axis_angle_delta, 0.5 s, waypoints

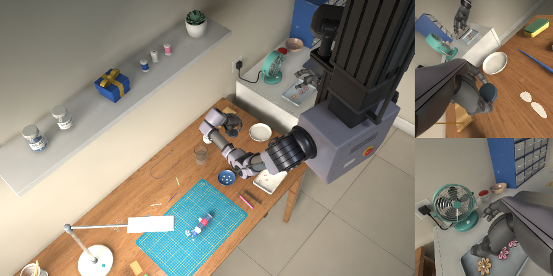R 581 -375 138, 53 60 -60, 75 -66 0, 72, tips 15 3 124, 24 90 126, 5 90 125, -11 40 66, -27 38 60. L 524 91 92, 0 1 -100, -11 99 1, 27, tips 14 -17 124, 23 -72 126, 5 -44 68, -11 -40 60, -27 -38 55. Base. Camera -468 802 1719, 51 -29 -81, -54 -84 -5

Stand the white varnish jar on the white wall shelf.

right position: 0.1 0.0 0.1; rotation: 0.74 -0.28 -0.61 0.6; gripper: 7.1; thumb: 0.0 0.0 0.0; index: 0.0 0.0 0.0; middle: 0.0 0.0 0.0; ring: 0.0 0.1 0.0; little: 0.0 0.0 0.1
left position: 1.7 -1.0 2.1; rotation: 0.01 -0.01 1.00 3.2; gripper: 1.2; thumb: 0.2 -1.5 -0.2; index: -0.1 1.4 -0.3; middle: 0.0 0.0 -0.4; ring: 0.0 -0.1 -0.3; little: 0.0 -0.1 -0.3
base: 0.0 0.0 0.0
